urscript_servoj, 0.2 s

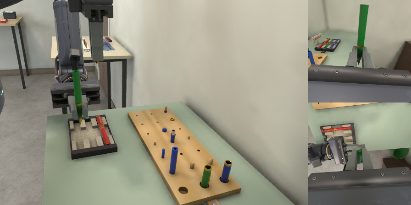R joints -5 15 9 105 -24 66 25, 413 -190 257, 1 0 -100, -1 -100 0, 12. L joints -15 73 5 106 106 65 -1, 370 -197 136, 0 -100 0, -100 0 0, 10. Torso joints 543. Base. Camera 347 -657 374, 35 83 -43, 93 -36 6
servoj([-0.0788, 0.2643, 0.1557, 1.8400, -0.4206, 1.1498, 0.4303]) # right
rq_move(228) # right
servoj([-0.2598, 1.2705, 0.0871, 1.8573, 1.8555, 1.1366, -0.0132]) # left
rq_move(232) # left
set_torso([0.543])
set_base([0.000, 0.000, 0.0000])

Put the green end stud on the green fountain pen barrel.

servoj([-0.0812, 0.1727, 0.1604, 1.9288, -0.4037, 1.1581, 0.4318]) # right
rq_move(254) # right
servoj([-0.2596, 1.2705, 0.0870, 1.8567, 1.8558, 1.1361, -0.0123]) # left
rq_move(255) # left
